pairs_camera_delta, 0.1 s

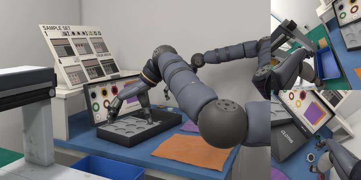R 205 42 1447, 0 98 20, -92 -8 39, 61, tips 15 11 124, 24 88 126, 6 86 125, -10 40 65, -21 39 59. L -13 92 878, 1 98 20, 97 4 -22, 96, tips 15 12 123, 21 -106 124, 4 -106 125, -13 -107 122, -28 -104 102. Base. Camera 432, 0 -98 -20

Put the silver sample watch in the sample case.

R: position x=-4 y=+14 z=+14 rotation rx=+0.2 ry=-8.1 rz=-1.6 grip=+5 thumb thumb_x=+0 thumb_y=-4 thumb_z=+0 index index_x=+0 index_y=+0 index_z=+0 middle middle_x=+0 middle_y=+2 middle_z=+0 ring ring_x=+0 ring_y=+0 ring_z=+1 little little_x=+0 little_y=+0 little_z=+1 | L: position x=+0 y=+0 z=+0 | base forward=+0 left=+0 turn_left=+0.0
